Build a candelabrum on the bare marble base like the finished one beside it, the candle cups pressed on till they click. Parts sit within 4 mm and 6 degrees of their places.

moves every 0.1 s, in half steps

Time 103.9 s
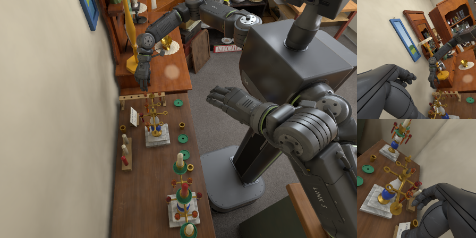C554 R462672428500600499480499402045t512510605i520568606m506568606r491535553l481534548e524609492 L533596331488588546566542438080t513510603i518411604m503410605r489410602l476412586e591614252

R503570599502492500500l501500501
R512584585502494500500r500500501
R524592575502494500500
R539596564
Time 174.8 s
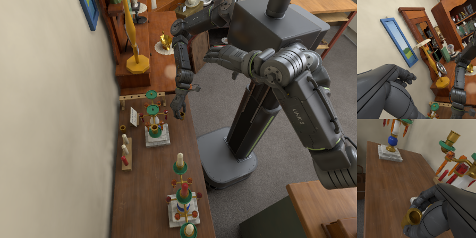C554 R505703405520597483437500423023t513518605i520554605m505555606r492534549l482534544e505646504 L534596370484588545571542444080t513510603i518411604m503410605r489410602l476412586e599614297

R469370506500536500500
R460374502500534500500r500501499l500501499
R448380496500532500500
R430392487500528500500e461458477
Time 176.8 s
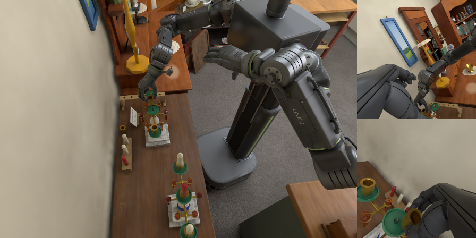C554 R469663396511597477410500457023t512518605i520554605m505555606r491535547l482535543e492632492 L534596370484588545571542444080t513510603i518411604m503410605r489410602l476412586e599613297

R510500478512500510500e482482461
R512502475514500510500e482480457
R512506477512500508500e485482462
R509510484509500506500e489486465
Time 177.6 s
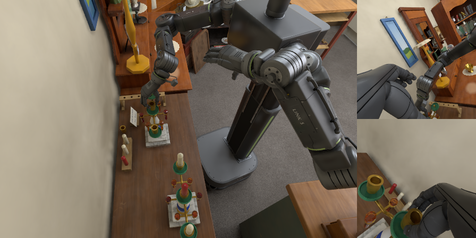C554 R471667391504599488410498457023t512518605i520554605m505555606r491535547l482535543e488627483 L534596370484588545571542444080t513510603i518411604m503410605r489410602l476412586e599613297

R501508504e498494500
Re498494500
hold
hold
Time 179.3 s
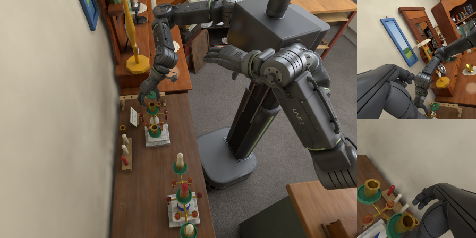C554 R470662392504599488410498457051t512507605i520570606m505571606r491534552l482533548e485617484 L534596370484588545571542444080t513510603i518411604m503410605r489410602l476412586e599614297

Rl500500501
Rr500500502
Rl501500501
R502498500t500501500i500498500m500497500r500500501l501499502
R509494482504496497500t500507500i500492500m500491500e494482477
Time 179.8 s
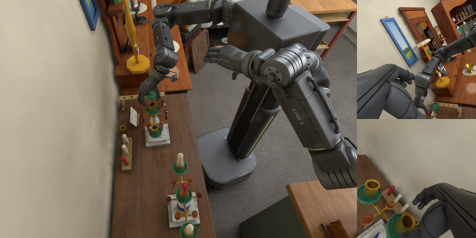C554 R471662391504599488410498457049t512508605i520570606m505570606r491534555l482533550e485617483 L534596370484588545571542444080t513510603i518411604m503410605r489410602l476412586e599614297

R517490460511492494500t500510500i500488500m500488500l500500501e488462447
R525484430520484488500t500510500i500488500m500487500e486436405
R530478409526478487500t500511500i500487500m500487500e491412378
R524470404528470487500t500512500i500493500e504406371
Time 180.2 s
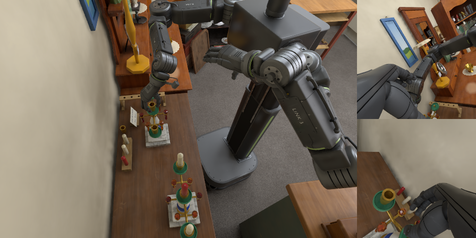C554 R475659379511599501415510448021t512520605i520554606m505554606r492534555l482533550e483607470 L533596370484588545571542444080t513510603i518411604m503410605r489410602l476412586e599613297

R514466412527466491500t500511499i499493499m500494499e514424383
R502462426521460494500t501506498i499495498m500496498
R494462438515458495500t502518493i498488496m500489495r500500498l500500498
R486464448509456496500t500501500i500500501m500499500r501500500l501500500
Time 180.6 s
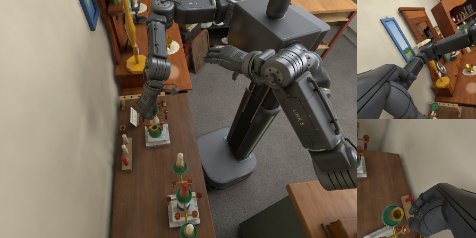C554 R475653366514597518430522432000t514535602i519545603m505545603r492534554l482533549e485597452 L534596370484588545571542444080t513510603i518411604m503410605r489410602l476412586e599614297

R483466454504454499500t501513495i499496498m500495498r500500499l500500499
R482468461498452500500t502515493i499494497m499495497r500500498l501500498
R483468466494452501500t500496501i501501500m500502501r500500501l500500501
R483470473492454500500t500496502i500500501m500502502r500501498l500500498
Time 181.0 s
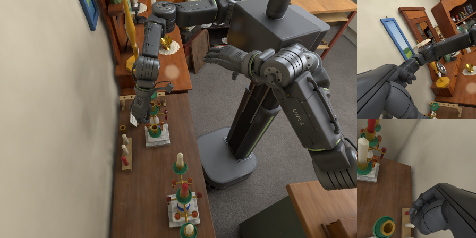C554 R471647358509597521453522414000t513537601i520546604m505545603r492534554l482533549e487597445 L534596370484588545571542444080t513510603i518411604m503410605r489410602l476412586e599614297

R482472479490454500500t500494503i500501501m501503502
R481474487487454498500i500502501r500500501l500500501
R482476491487454496500t499496502m500503501r500500502l500500501
R481478497489456496500m500502501
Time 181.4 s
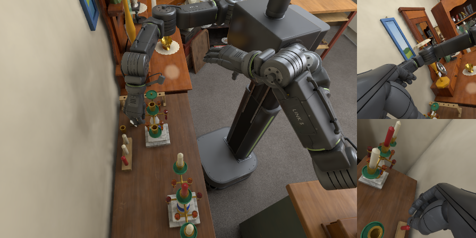C554 R467643355505599516479517404004t513531604i520548605m505548605r492534554l482533549e488600443 L534596370484588545571542444080t513510603i518411604m503410605r489410602l476412586e599614297

R482482501489456496500r500500501l500500501
R486488503491454496500t500499500e507512484
R491492504491454494500e508510478
R496500503491454494500
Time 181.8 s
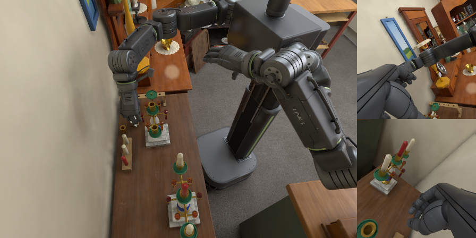C554 R465641355505599512507511401006t513530604i520548605m505549605r492534555l482533550e488602441 L534596370484588545571542444080t513510603i518411604m503410605r489410602l476412586e600613297

R503506504491454494500
R509514504493454495500e515510471
R518518509495454497500e515500471 Le494506499
R527522515496454499500e508496486 Le494506499
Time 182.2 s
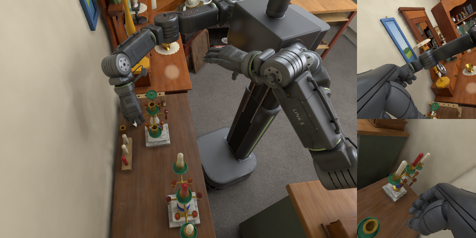C554 R466644355505599509535507407006t513530604i520548605m505549605r492534555l482533550e490604437 L534596370484588545571542444080t513510603i518411604m503410605r489410602l476412586e599613297

R537524525496454499500e496498503
R546524540496454501500e485498529 Le498502500
R554526557496454503500e475498552
R550532582497454505500e470502577
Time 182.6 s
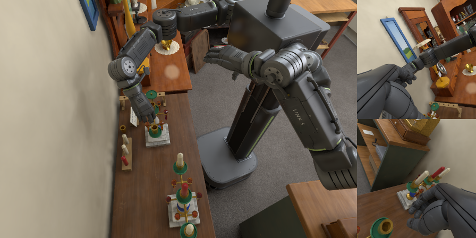C554 R474649362501600507560505420006t513530604i520548605m505549605r492534555l482533550e488603442 L534596370484588545571542444080t513510603i518411604m503410605r489410602l476412586e599613297

R540534602494456503500e469508593
R514540617496462499500e473508595
R490544620497470494500e482514589
R472542607499480492500e488508567
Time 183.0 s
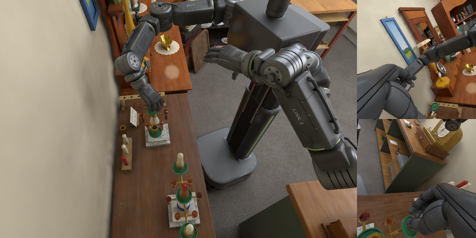C554 R476656381500600504576503435006t513530604i520548605m505549605r492534555l482533550e483604459 L534596370484588545571542444080t513510603i518411604m503410605r489410602l476412586e599614297

R463536586499486492500e495506548
R468524559
R480514534501496496500
R493506518
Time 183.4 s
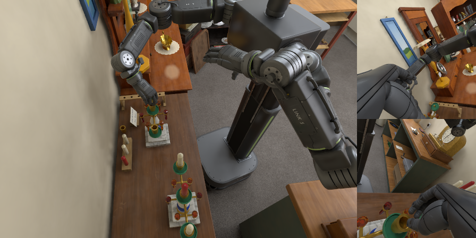C554 R472660390503600503579500439006t513530604i520548605m505549605r492534555l482533550e483605466 L533596370484588545571542444080t513510603i518411604m503410605r489410602l476412586e599613297

hold
R501500504
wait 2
R501504504
R499508506
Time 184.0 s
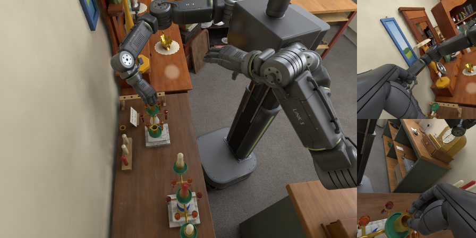C554 R471661391504600504579500439006t513530604i520548605m505549605r492534555l482533550e483605466 L534596370484588545571542444080t513510603i518411604m503410605r489410602l476412586e599613297

R499512506
R499514504
R501516504
R500516502
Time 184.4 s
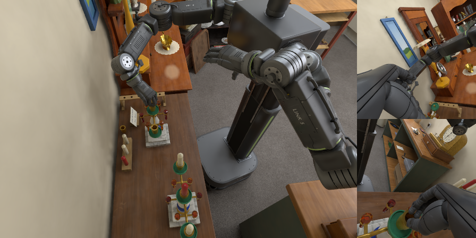C554 R471664392504600504579500439006t513530604i520548605m505548605r492534555l482533550e483607466 L534596370484588545571542444080t513510603i518411604m503410605r489410602l476412586e599613297

R502516502
R500518502
R500522502
R500526500m500502501
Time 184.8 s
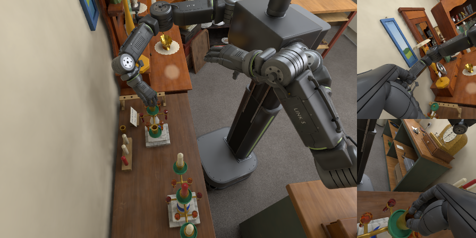C554 R471664391503600504579500439006t513529605i519548605m505547604r492534555l482533550e483608465 L534596370484588545571542444080t513510603i518411604m503410605r489410602l476412586e599613297

hold
Rt500502500m500503502
Rt500503500i501502501m500504502
hold
Rm500505502
R500522502t499501499i500505501m501507502
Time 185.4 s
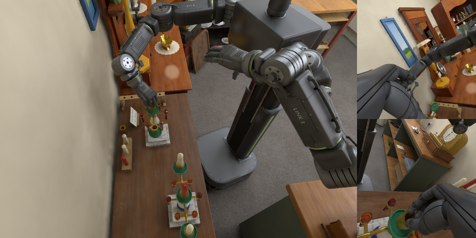C554 R471664391503600504579500439006t514529605i520548605m505547604r492534555l482533550e483608465 L534596370484588545571542444080t513510603i518411604m503410605r489410602l476412586e599613297

R503512504m501508502
R503500504i500505501
R503490504t498499500i500504501m500507503
R502482502t498498501
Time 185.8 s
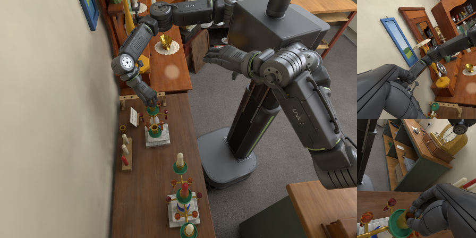C554 R470664392504600504579500439009t513530604i520552606m506552605r492534555l482533550e483608466 L533596370484588545571542444080t513510603i518411604m503410605r489410602l476412586e599614297

R505476503t500498500i500501500e498482498
R505476503i500498500m500498500e500476498
Rt501499500m500496498
R503492504m500496498
